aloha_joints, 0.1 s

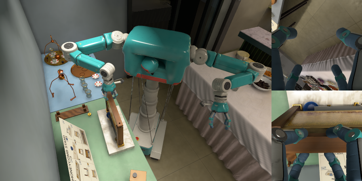R joints 67 66 -66 132 85 -87 89, 338 -230 301, 1 1 -100, 99 -16 1, 42, tips 0 -28 122, 28 0 122, 0 28 122, -28 0 122. L joints 25 89 -17 133 -119 84 -91, 418 431 382, 53 22 -82, -64 -54 -55, 82, tips 0 48 123, 48 0 123, 0 -47 123, -48 0 123. Torso joints 497. Base. Camera 1057 110 1160, -68 -16 -71, -27 96 4
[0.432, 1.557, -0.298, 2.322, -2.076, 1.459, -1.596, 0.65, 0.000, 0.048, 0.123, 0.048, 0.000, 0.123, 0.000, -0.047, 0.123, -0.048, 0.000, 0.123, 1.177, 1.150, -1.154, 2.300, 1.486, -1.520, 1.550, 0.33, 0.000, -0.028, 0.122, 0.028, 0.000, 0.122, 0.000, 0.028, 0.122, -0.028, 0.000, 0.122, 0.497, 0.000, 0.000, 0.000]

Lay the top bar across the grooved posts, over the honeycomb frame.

[0.431, 1.557, -0.298, 2.323, -2.076, 1.459, -1.596, 0.65, 0.000, 0.048, 0.123, 0.049, 0.000, 0.123, 0.000, -0.048, 0.123, -0.048, 0.000, 0.123, 1.162, 1.145, -1.163, 2.297, 1.462, -1.510, 1.549, 0.22, 0.000, -0.004, 0.109, -0.008, 0.002, 0.102, 0.000, -0.009, 0.101, 0.008, 0.002, 0.101, 0.497, 0.000, 0.000, 0.000]
